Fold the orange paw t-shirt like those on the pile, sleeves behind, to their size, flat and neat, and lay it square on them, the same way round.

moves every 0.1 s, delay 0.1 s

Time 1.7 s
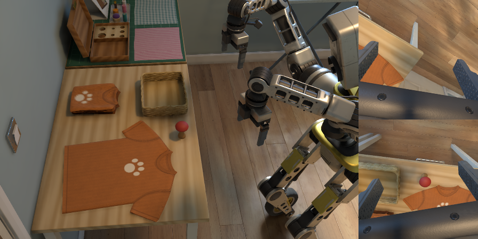C546 R549723549500600500543500410110e593692601 L557731461500600500543500410110e624692439

R500487500e499483503 L500487500e500481498
R500494500 L500493500
hold
hold
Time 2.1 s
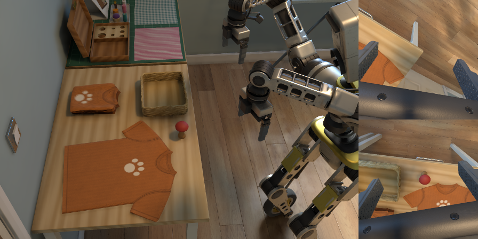C546 R549719549500600500543500410110e592685602 L557726461500600500543500410110e624685438

hold
hold
R500499500 L500500500
B505500500
B516500500
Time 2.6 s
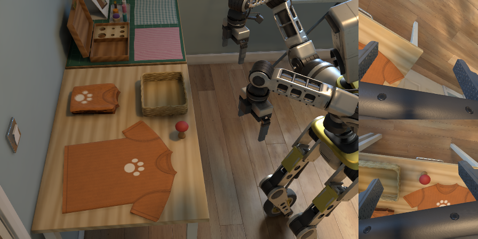C546 R549719549500600500543500410110e592686602 L557726461500600500543500410110e624685439

B531500500
B544500500
B553500501
B557500501
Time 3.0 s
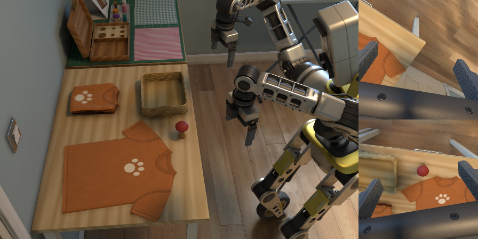C546 R535719542500600500543500410110e582686597 L543726455500600500543500410110e613685433

B558500500
B556500500
B549500500
B539500500
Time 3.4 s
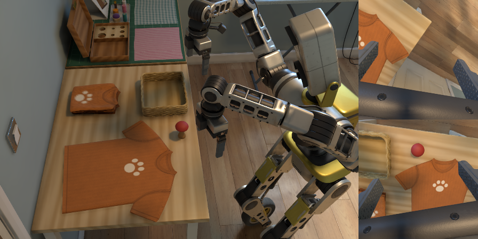C546 R512719531500600500543500410110e558686586 L520727444500600500543500410110e590685422

B526500500
B511500500
B505500494
B511500479
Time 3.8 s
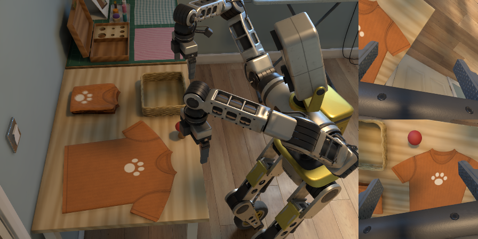C546 R503719527500600500543500410110e547686580 L511727440500600500543500410110e579685417

L499500501 B522499462
R497502500 B531499449
B536498440
B539498435
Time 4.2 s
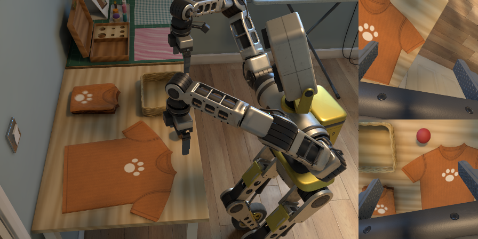C546 R499719537500600500531500405110e549686584 L496726450500600500531500405110e564685418

R500500501 L500500501 B539498436
R499500501 B535498441
B528498451
B520499466
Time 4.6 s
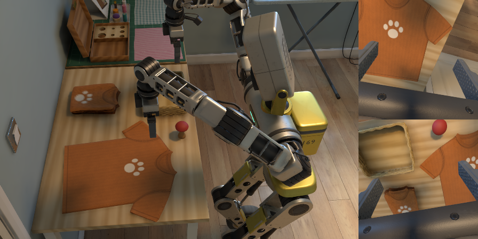C546 R494719553500600500512500401110e552686590 L474727467500600500513500401110e534685424

B510500483
R500499498 L501499498
R501499498 L501499498
hold
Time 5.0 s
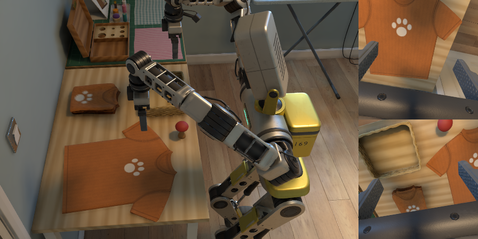C546 R494719557500600500508500400110e553686591 L470726472500600500508500400110e525685427

hold
hold
hold
L500501500500499500495
L501505499500496500500
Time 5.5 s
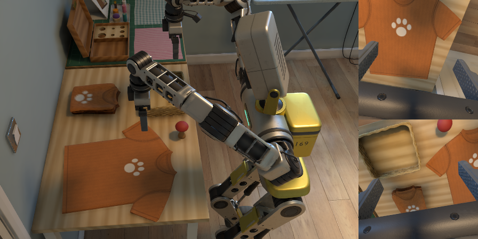C546 R494719557500600500508500400110e553686591 L470726472500600500508500400110e525685427

L502510498500493500490
L503513497500491500500
L503515496500490500495
L503517496500489500500
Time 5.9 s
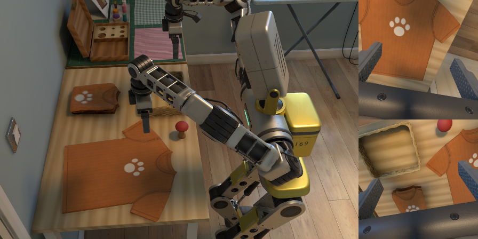C546 R494719557500600500508500400110e553686591 L471730471500600500518500402100e525685425

L504518496500487500495
L504519495500486500500
L505520495500486500495
L505522495500485500500e504497495
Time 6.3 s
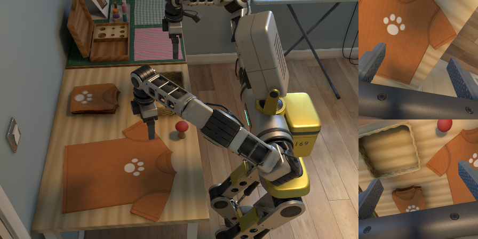C546 R494719557500600500508500400110e553686591 L473738470500600500536500407090e526685421

L504522495500485500495
L505522495500484500500e499502492
L505523495500483500495e496506489
L505524495500484500500
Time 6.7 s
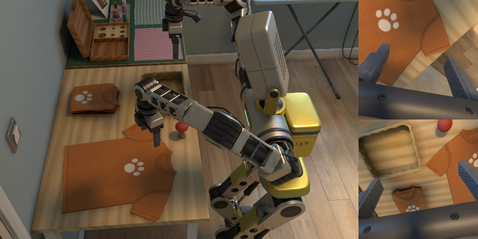C546 R494719557500600500508500400110e553686591 L475748467500600500557500418080e527684418

L505525494500484500495e497505492
L505524494500483500500e495508490
L505524494500483500495e494509490
L505524495500483500500e496506493
